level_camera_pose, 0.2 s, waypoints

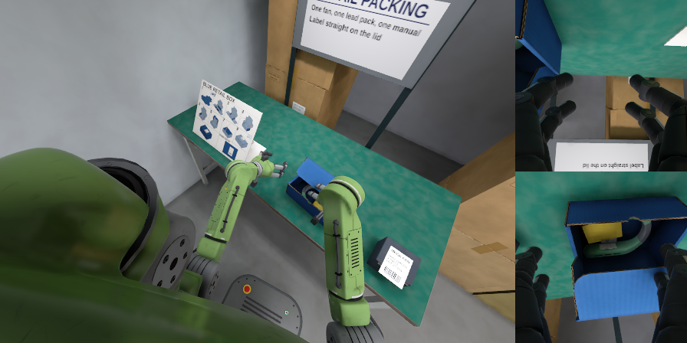R 255 605 292, 26 89 36, -68 -9 73, 126, tips 19 -74 147, 18 74 147, -18 74 147, -18 -74 147. L 78 643 507, 55 56 63, -76 1 65, 62, tips 18 39 147, 18 -39 147, -18 -39 147, -18 39 147. Base. Camera 789, 0 81 58, 100 0 0
R564651323526589536432491573126t500500500i500500500m500500500r500500500 L519661377555556563424501565062t500500500i500500500m500500500r500500500 B500500500

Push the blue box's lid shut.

R564652323527590536432491573126m500496502 L522659385546571553425500566062t500501500m500499500
